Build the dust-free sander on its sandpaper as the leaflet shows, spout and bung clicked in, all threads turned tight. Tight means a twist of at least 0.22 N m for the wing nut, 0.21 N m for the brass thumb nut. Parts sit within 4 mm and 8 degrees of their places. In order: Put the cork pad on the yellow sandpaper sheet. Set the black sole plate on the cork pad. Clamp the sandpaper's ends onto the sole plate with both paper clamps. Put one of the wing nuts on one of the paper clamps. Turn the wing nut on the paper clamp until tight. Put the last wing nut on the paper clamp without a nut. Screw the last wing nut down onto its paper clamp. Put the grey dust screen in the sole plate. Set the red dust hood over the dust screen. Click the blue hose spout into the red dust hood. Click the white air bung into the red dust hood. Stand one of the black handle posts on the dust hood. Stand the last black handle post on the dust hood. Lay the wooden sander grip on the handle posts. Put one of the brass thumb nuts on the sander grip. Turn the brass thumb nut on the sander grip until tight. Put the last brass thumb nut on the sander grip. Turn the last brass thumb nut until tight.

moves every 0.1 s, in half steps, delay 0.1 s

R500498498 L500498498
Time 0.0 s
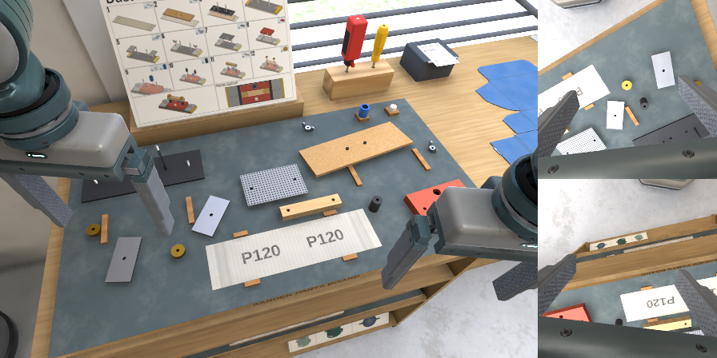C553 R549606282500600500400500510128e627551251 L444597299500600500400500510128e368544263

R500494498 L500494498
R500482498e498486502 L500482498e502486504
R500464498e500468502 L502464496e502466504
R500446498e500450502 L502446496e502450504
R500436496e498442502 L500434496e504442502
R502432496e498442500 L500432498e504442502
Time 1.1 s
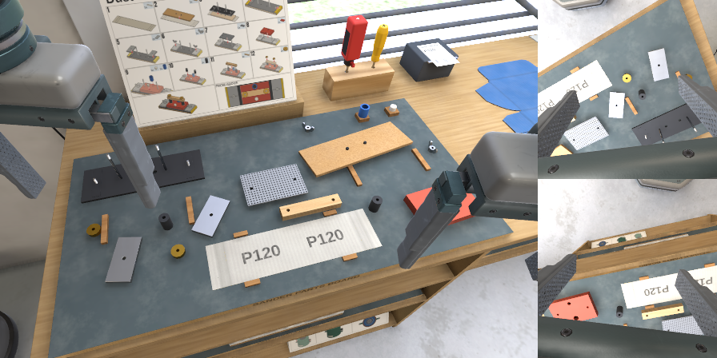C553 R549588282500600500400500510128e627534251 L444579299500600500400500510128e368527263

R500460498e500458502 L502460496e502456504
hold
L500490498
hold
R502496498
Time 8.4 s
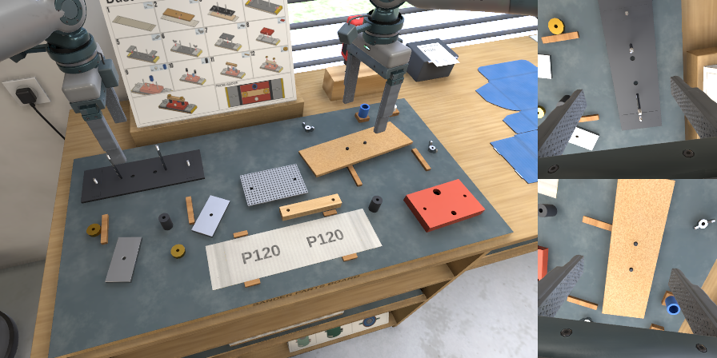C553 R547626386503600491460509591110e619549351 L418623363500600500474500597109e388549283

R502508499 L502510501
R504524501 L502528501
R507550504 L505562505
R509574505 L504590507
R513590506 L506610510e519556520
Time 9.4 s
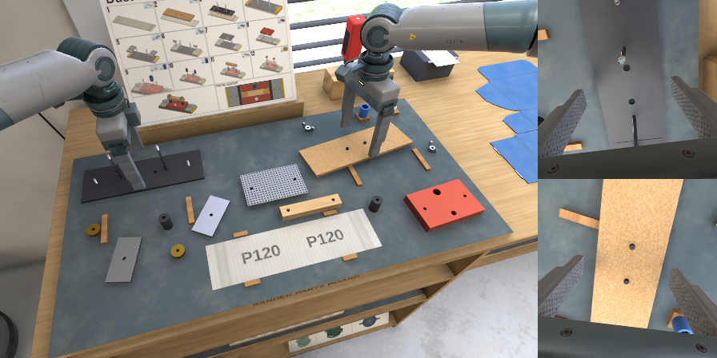C553 R549648388504600491460510591110e618560351 L419649366500600499474501597109e392561287

hold
hold
R498512499500502500500 L498506501
R496524499 L495516503502496501500
R497532497500502500500 L498522501
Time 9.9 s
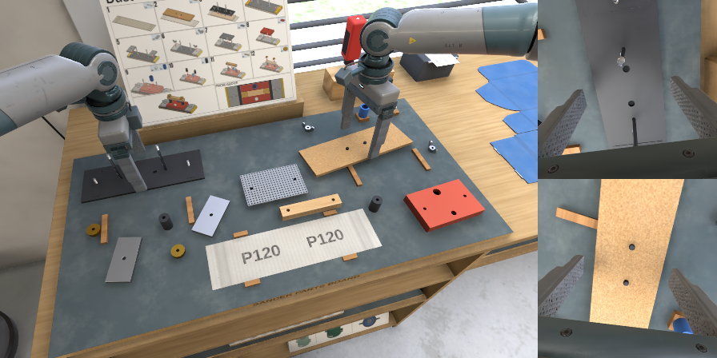C553 R549650388503600491461509591110e618561351 L419650366500600500474500597109e392563287

R499528498 L498522499
R501518498 L501514498
hold
hold
hold
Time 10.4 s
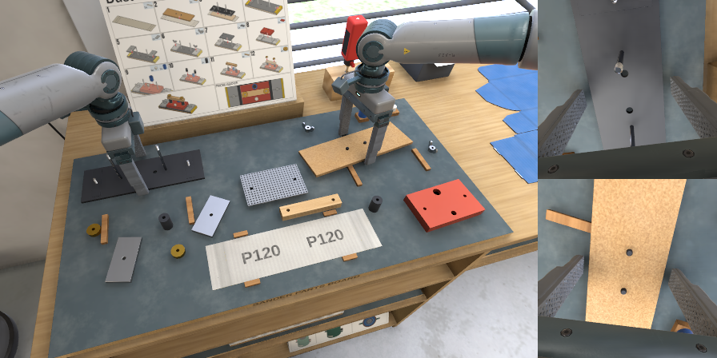C553 R549655388503600491461510592110e617564351 L418654366500600500473500596109e393565287

R501498498500500500472 L501498498500500500473
hold
hold
hold
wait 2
L501498498500500500528
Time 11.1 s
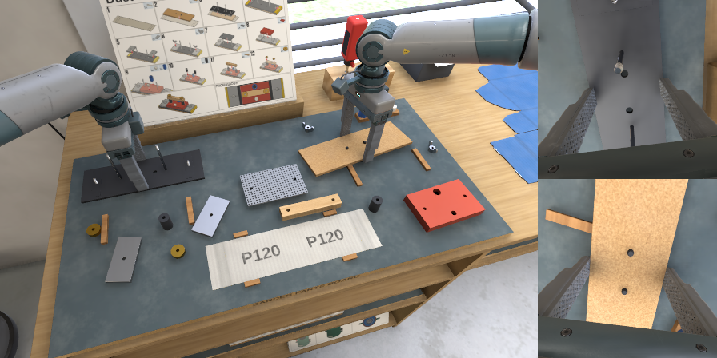C553 R549655388504600491461510592093e617564351 L418654366500600500473500596082e393565287

hold
hold
hold
R501492498 L501492498
R501480498 L501486498
R498458493 L501478498
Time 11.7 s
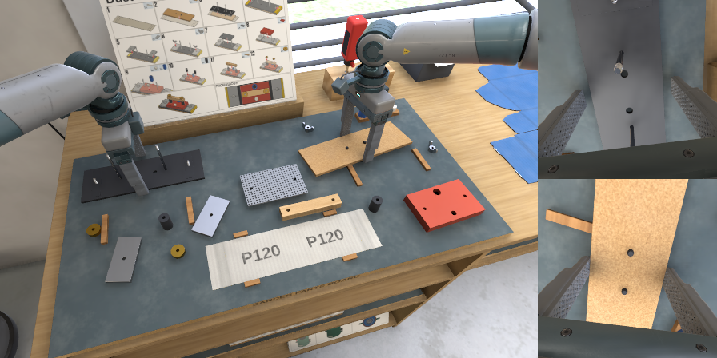C553 R549655388503600491461510592093e617564351 L418654366500600500473500596110e393565287

R492434483 L501474496
R473432455502502501500 L501478496
R449452415504506501500 L501486496
R431478383504508501500e479488507
R419492367504508501500e471496508
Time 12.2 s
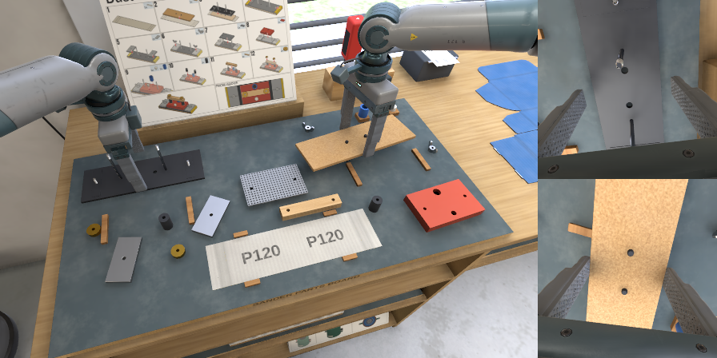C553 R545644382503600493462508592093e619559351 L418650366500600500473500596110e392563287

R416498362503508503500e453504512
R415500358503508503500e442510513
R417500359503508503500e432510514
R417498359503508503500
R417498359503506503500
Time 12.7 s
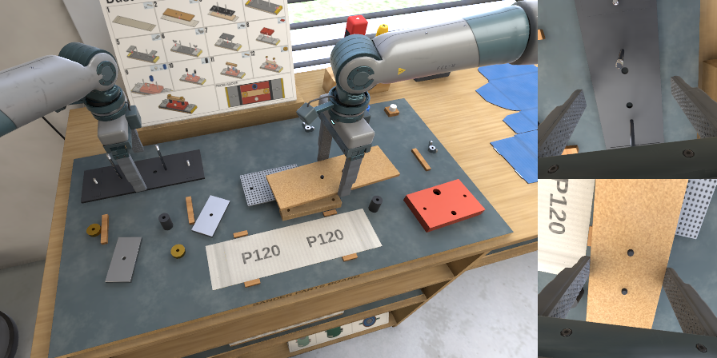C553 R527644353502600497468504595093e609559353 L418650366500600500472500596110e392563287

R416498360504506501500
R425508373504506501500
R440524396502506501500
R460536427501504502500
R478540459
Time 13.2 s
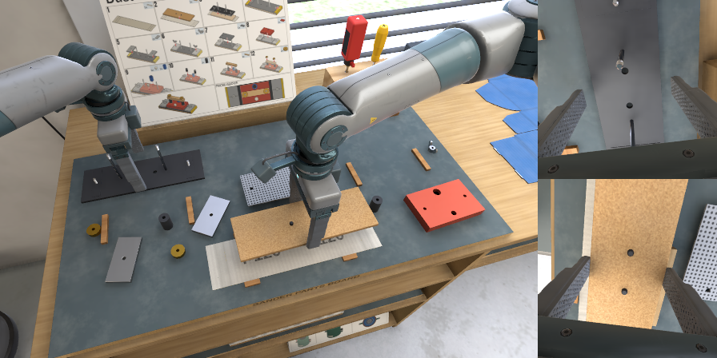C553 R510645325501600500473500596093e588563355 L418650366500600500473500596110e392563287

R492530483
hold
R502506499
hold
hold
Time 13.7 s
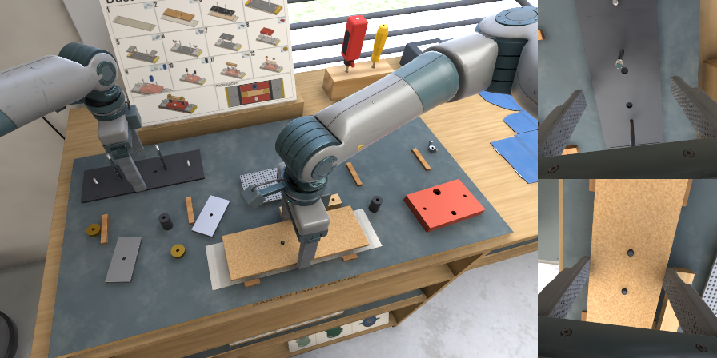C553 R507651320500600500474500596093e583568354 L418650366500600500473500596110e392563287

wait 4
R504498501 L504498499
hold
hold
R502498499 L502496499
hold
hold
R501502496
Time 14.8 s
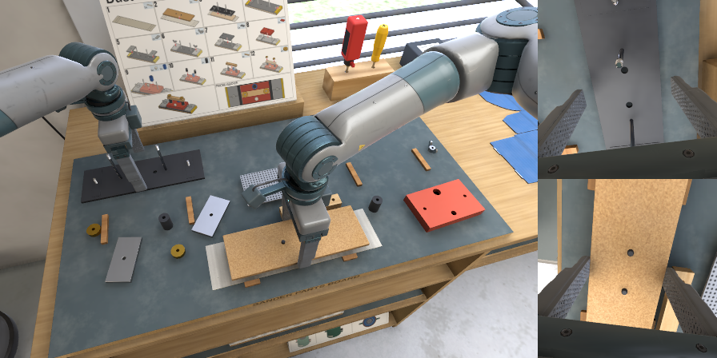C553 R507651321500600500474500596093e584568354 L418650366500600500473500596110e392563287

R499506496
R499508496500502500500
R499508498
R501506498
R501504498
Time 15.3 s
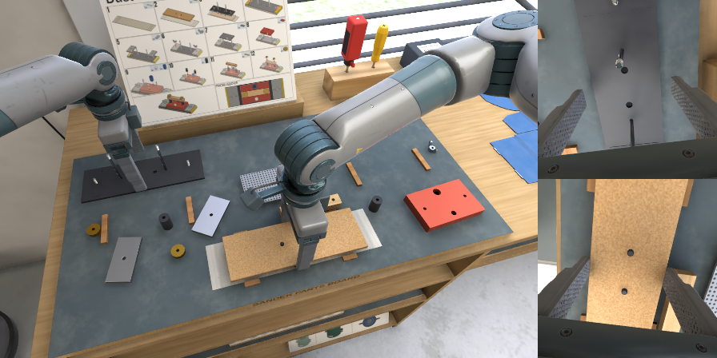C553 R507653320500600500474500597093e583569354 L418650366500600500473500596110e392563287

R502506499
R502508499
R502512499
R502512499
hold
